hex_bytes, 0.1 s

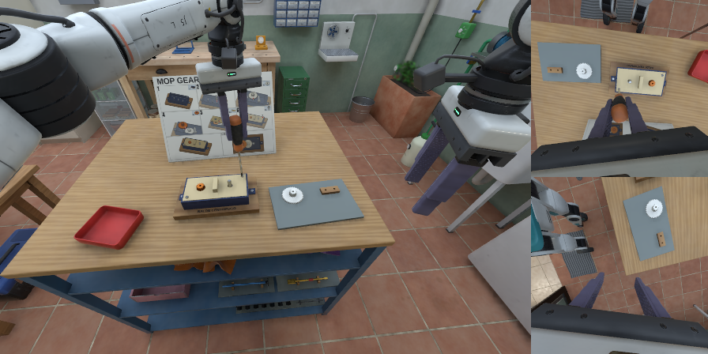R 281 280 249, 0 100 0, 31 0 95, 71. L -76 289 458, 0 100 0, -94 0 -34, 29. Camera 1369, 0 70 71, 100 0 0

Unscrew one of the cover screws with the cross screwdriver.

8008008008008008007148077FA7FF8027FB52AFF9
